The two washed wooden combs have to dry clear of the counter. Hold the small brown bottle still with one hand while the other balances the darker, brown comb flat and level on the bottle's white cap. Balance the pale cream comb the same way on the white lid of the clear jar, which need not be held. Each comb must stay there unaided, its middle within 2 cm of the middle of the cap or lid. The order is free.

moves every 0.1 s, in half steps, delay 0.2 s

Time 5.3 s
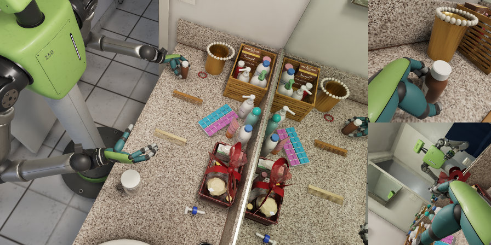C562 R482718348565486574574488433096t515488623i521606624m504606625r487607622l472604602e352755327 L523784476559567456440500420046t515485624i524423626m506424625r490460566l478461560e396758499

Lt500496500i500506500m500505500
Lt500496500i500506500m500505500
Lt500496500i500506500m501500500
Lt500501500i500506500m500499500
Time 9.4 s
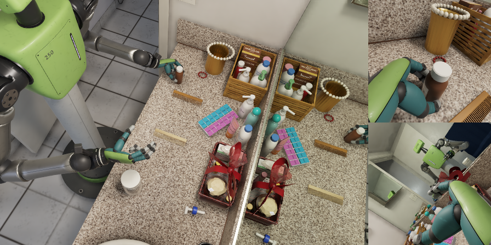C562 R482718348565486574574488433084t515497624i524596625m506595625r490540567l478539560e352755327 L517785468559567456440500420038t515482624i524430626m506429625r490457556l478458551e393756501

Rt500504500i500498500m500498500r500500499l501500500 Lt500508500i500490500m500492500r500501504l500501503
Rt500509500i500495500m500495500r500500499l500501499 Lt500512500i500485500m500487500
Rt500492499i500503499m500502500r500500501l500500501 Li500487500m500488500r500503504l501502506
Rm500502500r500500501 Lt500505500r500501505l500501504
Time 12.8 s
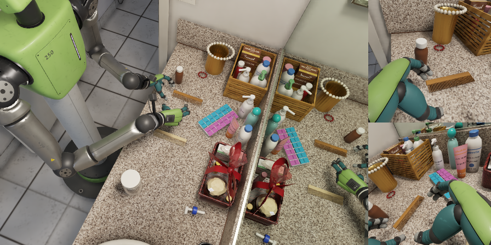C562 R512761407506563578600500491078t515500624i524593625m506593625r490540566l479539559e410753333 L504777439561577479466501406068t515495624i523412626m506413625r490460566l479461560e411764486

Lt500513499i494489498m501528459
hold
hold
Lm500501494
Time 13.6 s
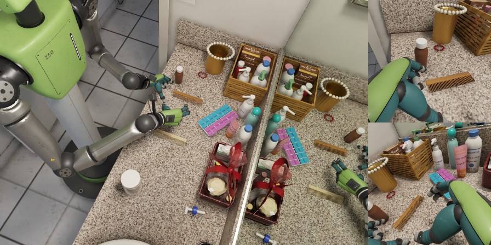C562 R512761407506563578600500491078t515500624i524593625m506593625r490540566l479539559e410753333 L504777439561577479466501406071t515512623i515396624m506456575r490460566l479461560e411764486

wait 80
L504502500t500490501i500504501e511500504
L511504501501500503500t500485501i500510501e523500508
L520508502503500504500t500485498i500512501e526500503
L524510502502500505500t500488491i500509498
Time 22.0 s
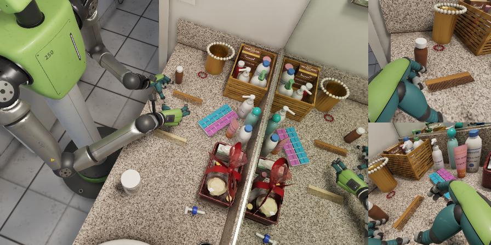C562 R512761407506563578600500491078t515500624i524593625m506593625r490540566l479539559e410753333 L506777439560577479466501406059t515503624i515402626m506456574r490460566l479461560e414764487

L530512503502500505500t501488484i500509490
L538514502503500506500i500511483
L545518504504500509500i500506489
L548518503503502511500i500503493
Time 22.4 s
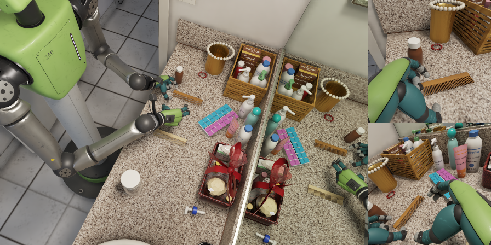C562 R512761407506563578600500491078t515500624i524593625m506593625r490540566l479539559e410753333 L512780440557580481466502406034t516486610i515418616m506456574r490460566l479461560e419765485

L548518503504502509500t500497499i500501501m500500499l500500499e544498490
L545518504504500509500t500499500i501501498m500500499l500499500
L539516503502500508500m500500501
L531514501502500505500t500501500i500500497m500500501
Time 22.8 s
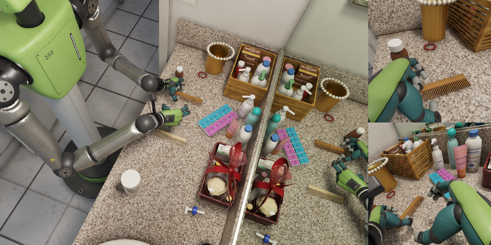C562 R512761407506563578600500491078t515500624i524593625m506593625r490540566l479539559e410753333 L523785441551585483466502406030t516484607i516421611m506456574r490460566l478461559e429765482

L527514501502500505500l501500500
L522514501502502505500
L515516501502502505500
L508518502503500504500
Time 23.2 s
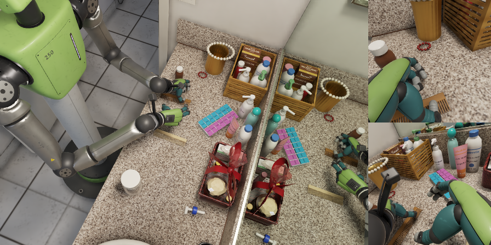C562 R512761407506563578600500491078t515500624i524593625m506593625r490540566l479539559e410753333 L529788442546587484465501406031t516485607i516421608m506456575r490460566l479461560e433764480

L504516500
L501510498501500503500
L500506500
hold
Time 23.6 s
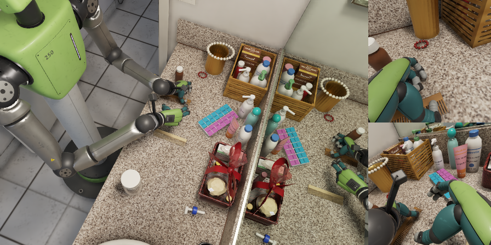C562 R512761407506563578600500491078t515500624i524593625m506593625r490540566l479539559e410753333 L530791442544588485465502406031t516485607i516421608m506456575r490460566l479461560e434764479

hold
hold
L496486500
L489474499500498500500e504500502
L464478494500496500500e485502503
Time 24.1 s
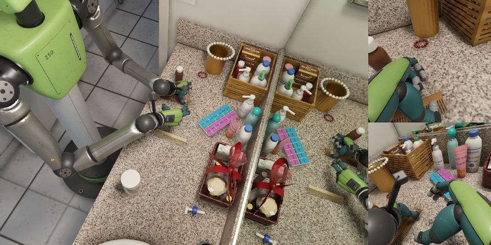C562 R512761407506563578600500491078t515500624i524593625m506593625r490540566l479539559e410753333 L530791442544588485465502406031t516485607i516421608m506456575r490460566l479461560e434764479

L441488491500494500500e465506501
L435498490
L447508492500496500500
L466518495
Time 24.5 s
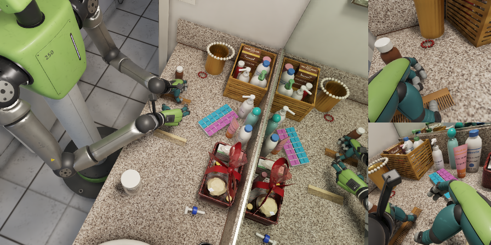C562 R512761407506563578600500491078t515500624i524593625m506593625r490540566l479539559e410753333 L521787441545588486468502405031t516485607i516421608m506456575r490460566l479461560e428765480

L488524498500498500500
L497518501
L500506500
hold
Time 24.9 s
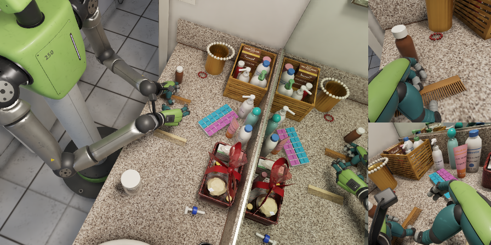C562 R512761407506563578600500491078t515500624i524593625m506593625r490540566l479539559e410753333 L515791440545588487470502405031t516485607i516421608m506456575r490460566l479461560e424766479

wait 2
L500502500
L500506500
L500508500
L500508500
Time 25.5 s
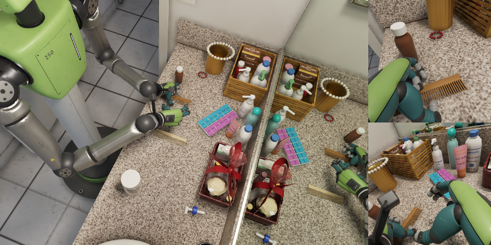C562 R512761407506563578600500491078t515500624i524593625m506593625r490540566l479539559e410753333 L515792440545588487470502405031t516485607i516421608m506456575r490460566l479461560e424766479

L500508500
L500508500
L500506500
L500506500
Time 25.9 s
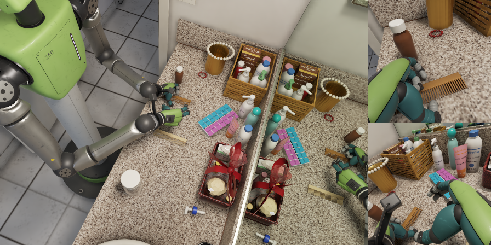C562 R512761407506563578600500491078t515500624i524593625m506593625r490540566l479539559e410753333 L515794440545588487470502405031t516485607i516421608m506456575r490460566l479461560e424766479

L498508499
L498508499
L500500500
hold
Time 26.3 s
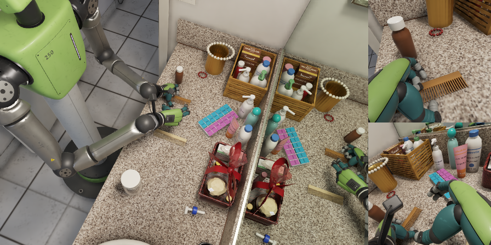C562 R512761407506563578600500491078t515500624i524593625m506593625r490540566l479539559e410753333 L515794440545588487470502405031t516484607i516421608m506456575r490460566l479461560e423766479

hold
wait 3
Rt500504500i500496500m500497500 Lt500497499i501504500
Ri500498500m500499500 Lt500496499i501505500
Rt500510501i500495501m500496500r500500499l500500499 Lt500496499
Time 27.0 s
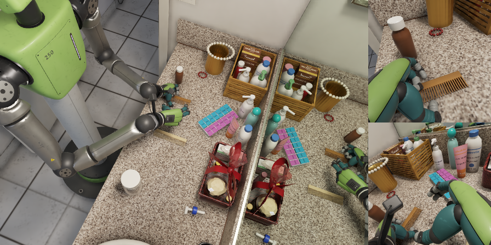C562 R512761407506563578600500491076t515501624i524592625m506592625r490540566l479539559e410753333 L515794440545588487470502405030t516484607i516422608m506456575r490460566l479461560e423766479

Rt500502500i500498500m500499500r500500501l501500500 Lt500495500i500505500
Rt500507500i500495500m500496500r500500499l500500499 Li500505500
Rt500498500i500501500m500499500r500500501l500500501 Lt500502500i500505500
Rt500498500i500501500m500499500 Lt500501499i500502499
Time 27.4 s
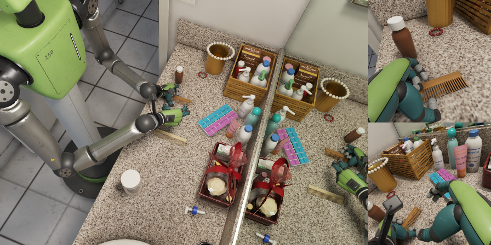C562 R512761407506563578600500491066t515508625i523587625m506589625r490540566l479539559e410753333 L515794440545588487470502405022t516479607i517428608m506456575r490460566l479461560e423766479

Lt500497499i500503498m500500498r500500498l500500498
Lm500500497r500500497
Lt500495499i500503499m500500497r500500497l500500497
Li501504499m500500497r500500497
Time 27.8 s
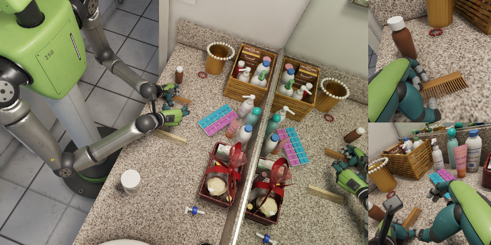C562 R512761407506563578600500491067t515506625i524588625m506588625r490540566l479539560e410753333 L515794440545588487470502405022t516480606i517429607m506456573r490460564l479461558e423766479

Lt500495499i501506499m500500497r500500497l500500498
L500498500t500496499i501505499m500500497r500500497l500500498
L500488500t500495498i501506498m500500497r500500497l501499498
L500474500t500496498i501505498m500500497r500500497l501499498
L501466503500502500500m500500497r500499498l500499498
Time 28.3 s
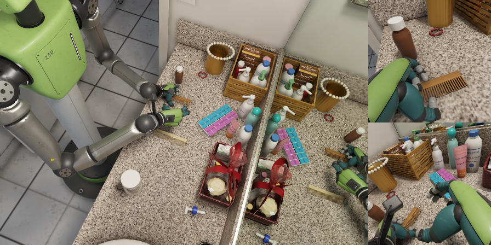C562 R512761407506563578600500491067t515506625i524588625m506588625r490540566l479539560e410753333 L515794440545588487470502405022t517479607i517429608m506456569r490460560l479460555e423766479

L500462504500504500500m500500497l500499498
L502458505501506498500m500499498r499499499
L501450507501508498500e514496517
L503434511500512500500e520494522
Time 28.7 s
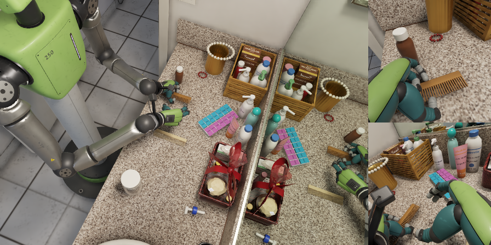C562 R512761407506563578600500491067t515506625i524588625m506588625r490540566l479539560e410753333 L514786440545588486468502405022t517479607i517429608m506456565r490459558l479459552e424766480

Re502496492 L503430511500514500500r500498499e522494519
Re514478466 L501456507
Re525458441 L499486502500504500500
R500500500e531446435
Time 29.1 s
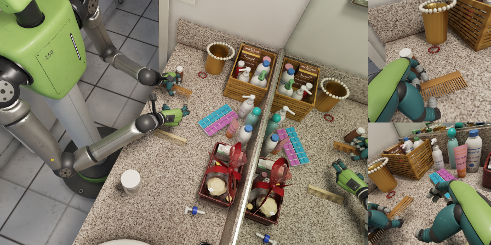C562 R512761407506563578600501491067t515506625i524588625m506588625r490540566l479539560e412751330 L515773442544588483460502408022t517479607i517429608m506455564r490458557l479459552e428765484

Re533442440
Re533440447
Re535438453
Re533438461
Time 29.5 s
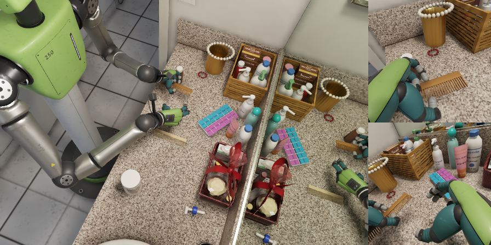C562 R512761407507563577600500491067t515506625i524588625m506588625r490540566l479539560e419739317 L515772442544588482459502409022t517479607i517429608m506455564r490457557l479459552e428765484

Re534436466
R498502499e533436473
Re532440479
Re531442485
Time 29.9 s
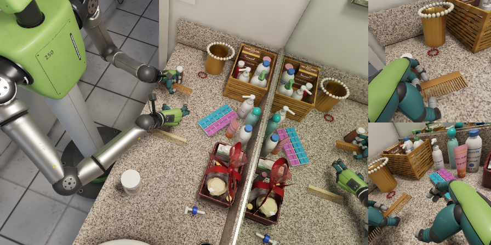C562 R512761407507563578600500491067t515506625i524588625m506588625r490540566l479539560e426725310 L515772442544588482459502409022t517479607i517429608m506455564r490457557l479459552e428765484

R502502505e525460496 L502476505500504500500
R503506515 L502436513500512500500e506502489
R502514533 L505414532500520500500e507498504
R504520548502500501500 L506424556500524500500i500506498m500500499e511490542
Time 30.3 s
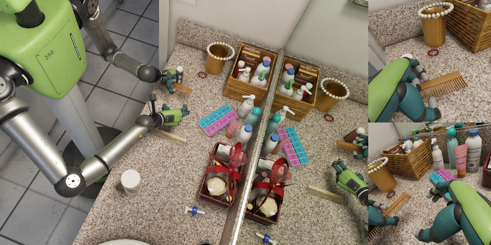C562 R512762408507563578600500491067t515506625i524588625m506588625r490540566l479539560e431718309 L515768443543588481457502410022t517479607i517429608m506455564r490457557l479459552e429765483

R507528567 L510450578501524498500l500500499e497482576
R510534578503500499500 L511480593501522498500e472476594
R509538584 L510496594499518497500e456470592
R508540589503500499500 L508502589498516499500
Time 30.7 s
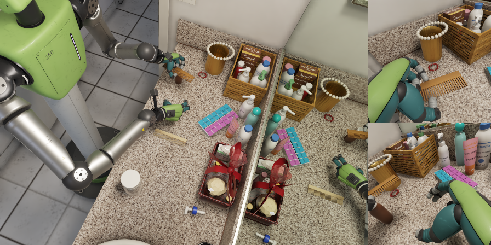C562 R513767420506562578600501492067t515506625i524588625m506588625r490540566l479539560e434726320 L516754456540588474442502419022t517479607i517429608m506455563r490457557l478459551e428761497

R509538587 L507502567500512500500
R509536584503500499500 L505500546501508498500
R509534580e506530581 L504500527501504498500
R507530570501502498500e507518570
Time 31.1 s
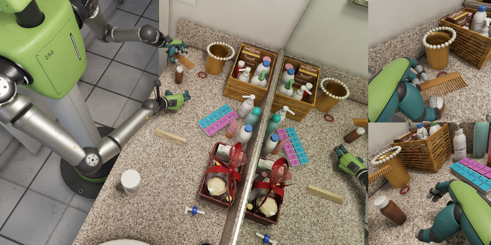C562 R515775439506560580600500492068t515506625i524588625m506588625r490540566l479539560e437736338 L518754472536588469433502426022t517479607i517429608m506455563r490457557l478459551e420755511

R505524557501502498500e506512560
R505520549 L500500500
R505516546
R505514546
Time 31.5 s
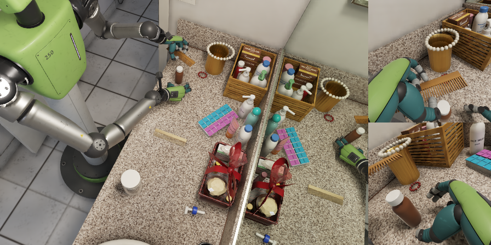C562 R517782455507559580600500492068t515506625i524588625m506588625r490540566l479539560e438738352 L518754475536588469432502427022t517479607i517429608m506455563r490457557l478459551e419755512

R505510541
R503508531502500501500
R501504519
R500502509
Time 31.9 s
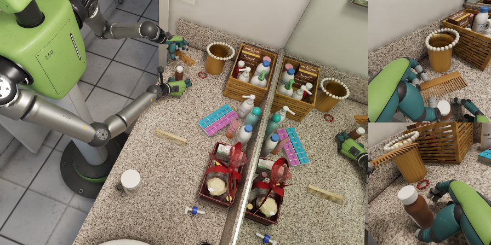C562 R518785464506559581600500492067t515506625i524588625m506588625r490540566l479539560e438739362 L518754475537588469432503427022t517479607i517429608m506455563r490457557l478459551e419755512

hold
hold
hold
Rt500504500i500495500m500495500 L499502497
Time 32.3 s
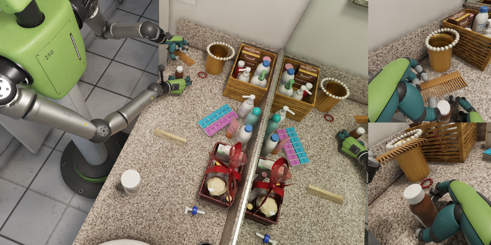C562 R518785465506559581600500492067t515506625i524588625m506588625r490540566l479539560e438740363 L518754475537588469432502427022t517479607i517429608m506455563r490457557l478459551e419755512

L499506493
Rt500504500i500495500m500495500 L500510487500502500500
R499498497t500504500i500495500m500495500 L500512484
Rt500504500i500495500m500495500 L499514481
Rt500504500i500495500m500495500 L499516477
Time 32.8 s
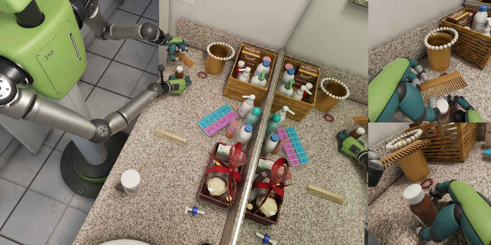C562 R518785465506559581600500492058t515510625i523583625m506583625r490540566l479539560e438740363 L518756473536588469431502427022t517479607i517429608m506455563r490457557l478459551e419756510

R500498500t500504500i500495500m500495500 L498516478499500502500
Rt500504500i500495500m500495500 L500516484e497502496
R498498499t500504500i500495500m500495500 L499518490
R498498499498502499500t500504500i500495500m500495500 L499518493
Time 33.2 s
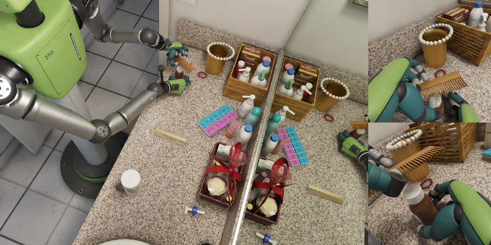C562 R517784465506559581600500492047t515515625i523576625m506576625r490540566l479539560e438740363 L518759468536588469431502427022t517479607i517429608m506455563r490457557l478459551e419757508

Rt500505500i500495500m500495500 L500518496
Rt500505500i500495500m500495500 L500518500
R500498500t500502500i500499500m500499500 L500514500
Rt500508498i500497499m500497498r500500498l500500499 L500510500
